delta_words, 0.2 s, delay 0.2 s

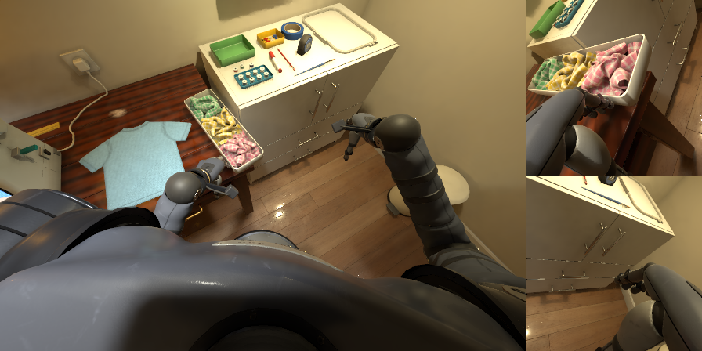R 266 472 341, 1 100 7, 19 -7 98, 96, tips 15 -12 123, 21 106 124, 4 106 125, -13 107 122, -28 104 102. L -142 568 245, 0 100 1, -19 1 -98, 96, tips 15 12 123, 21 -106 124, 4 -106 125, -13 -107 122, -28 -104 102. Base. Camera 802, 0 91 42, 100 0 0

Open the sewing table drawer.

R right 0 L right 0i500500500 B499500493
